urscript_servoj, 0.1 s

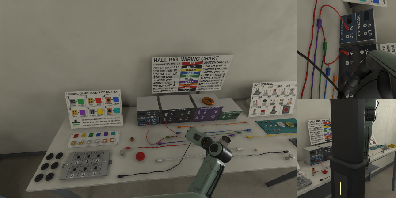R joints -46 9 110 39 -81 -96, 366 487 122, 42 49 -76, -73 68 3, 0, tips 19 45 149, 22 70 151, 8 54 76, -13 51 67. Torso joints 704. Base. Head 86 42. Camera 36 83 841, 5 74 -67, 100 -7 0
servoj([-0.8066, 0.1600, 1.9213, 0.6877, -1.4181, -1.6829])
rq_move(255)
set_thumb([0.019, 0.045, 0.149])
set_index([0.022, 0.070, 0.151])
set_middle([0.008, 0.054, 0.076])
set_ring([-0.013, 0.051, 0.067])
set_torso([0.704])
set_base([0.000, 0.000, 0.0000])
set_head([1.4995, 0.7318])

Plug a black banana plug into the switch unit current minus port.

servoj([-0.8505, 0.2512, 1.8160, 0.7594, -1.4786, -1.7699])
set_thumb([0.022, 0.061, 0.143])
set_index([0.025, 0.052, 0.144])
set_middle([0.008, 0.053, 0.077])
set_ring([-0.013, 0.051, 0.068])
set_base([0.000, 0.000, -0.0001])
